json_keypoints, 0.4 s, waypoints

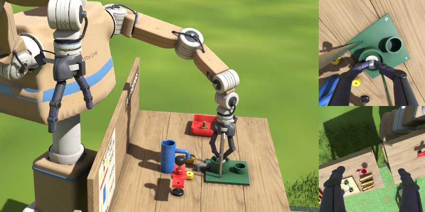R 343 -437 529, 3 0 -100, 0 100 0, 126, tips 0 -74 146, 0 74 147. L 460 355 77, -1 0 -100, 99 -17 -1, 9, tips 0 13 146, 0 -13 146. Base. Camera 1000 -1351 1034, -39 83 -40, 90 44 3
{"right": {"points": [339.6, -437.4, 648.5, 343.0, -510.1, 528.3, 343.2, -364.1, 528.7], "thumb": [0.0, -74.4, 146.1], "index": [0.0, 73.6, 146.7]}, "left": {"points": [460.3, 354.8, 197.1, 473.9, 352.7, 77.0, 445.4, 357.5, 77.2], "thumb": [0.0, 12.9, 145.6], "index": [0.0, -12.5, 145.8]}, "base": [0.0, 0.0, 0.000]}

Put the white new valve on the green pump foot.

{"right": {"points": [339.6, -437.4, 648.4, 343.0, -510.2, 528.4, 343.2, -364.1, 528.6]}, "left": {"points": [460.4, 354.7, 195.0, 478.8, 351.9, 74.9, 441.3, 358.2, 75.0], "thumb": [0.0, 18.8, 145.7], "index": [0.0, -18.4, 146.0]}, "base": [-0.1, -0.1, 0.000]}
